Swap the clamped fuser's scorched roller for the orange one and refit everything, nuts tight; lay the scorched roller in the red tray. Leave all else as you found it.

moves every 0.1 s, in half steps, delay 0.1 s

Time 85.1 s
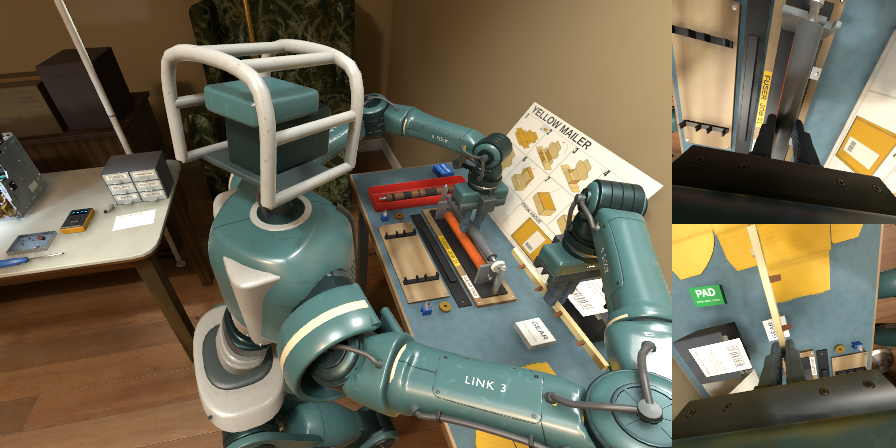C541 R595636349501600500402501483007e567589280 L579653416499600501598500518023e521597463

L500510500
L500510500
L500510500
L500512500
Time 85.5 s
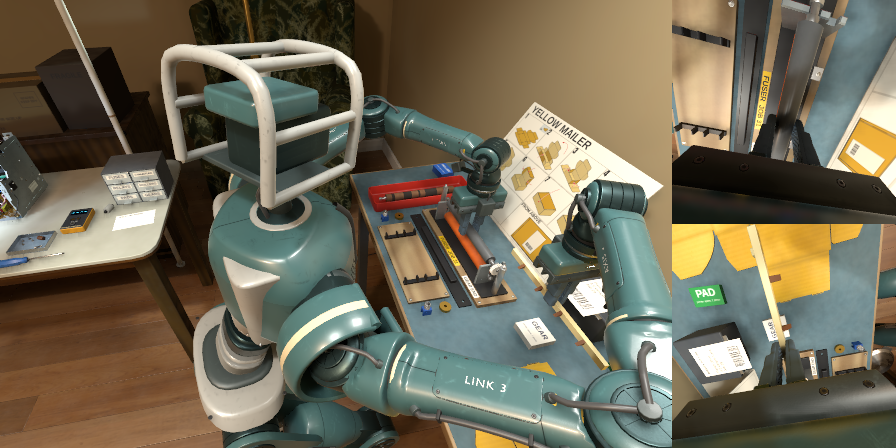C541 R595636349501600500402501483007e567589280 L579655416499600501598500518023e521598463

L500512500
L500510500
L500510500
L500510500
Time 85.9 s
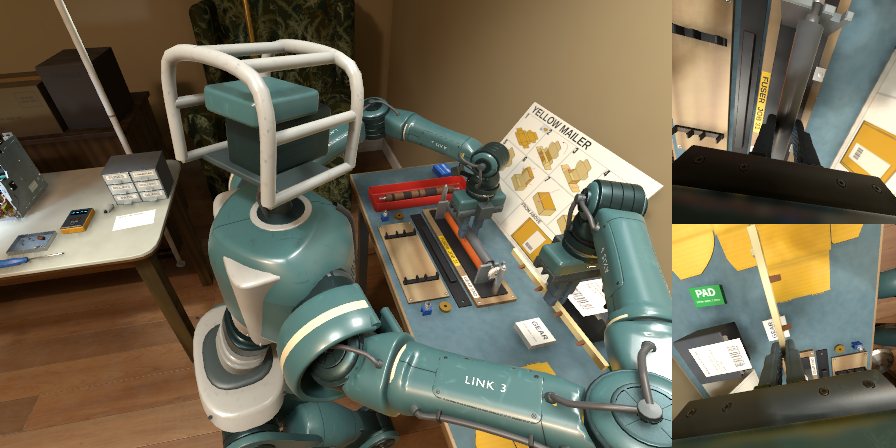C541 R595636349501600500402501483007e567589280 L579658416499600501598500518023e521599463

L500506500
hold
hold
L500502500500500500510
